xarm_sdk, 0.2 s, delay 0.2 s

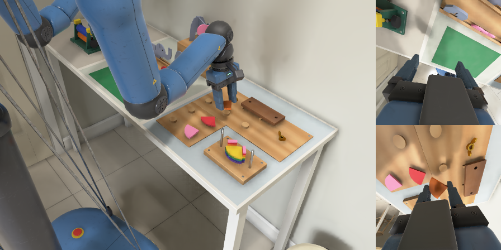R 491 -244 74, 5 -17 -98, 95 -28 10, 44. L 506 308 140, 0 0 -100, 0 -100 0, 94. Base. Camera -284 -645 709, 62 44 -65, 59 -81 1
right.set_servo_cartesian([491.4, -244.2, 74.2, 174.5, 8.8, 72.7])
right.set_gripper_position(398)
left.set_servo_cartesian([506.1, 307.9, 139.6, 180.0, 0.0, 0.0])
left.set_gripper_position(850)
base.move(0.0, 0.0, 0.0)

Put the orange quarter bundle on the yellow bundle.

right.set_servo_cartesian([426.6, -296.7, 103.6, 179.3, 1.1, 74.6])
right.set_gripper_position(375)
left.set_servo_cartesian([506.1, 307.8, 139.7, 180.0, 0.0, 0.0])
base.move(0.0, 0.1, 0.0)
